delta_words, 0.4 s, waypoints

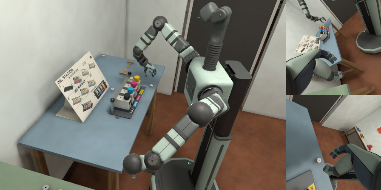R 112 932 1513, 0 100 0, 97 0 24, 37, tips 13 15 104, 20 64 105, 5 64 106, -8 34 55. L 18 853 617, 0 100 0, 8 0 -100, 39, tips 13 -14 105, 20 -65 105, 5 -65 105, -8 -34 56. Base. Camera 1864, 4 59 80, 100 -7 0

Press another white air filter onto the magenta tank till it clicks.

R right 23 down 40 away 9 cw 8 open 1t500500500i500500500m500499500r500500500 L right 0 tipaway 0 close 1t500500500i500500500m500500500r500500500 B500500500
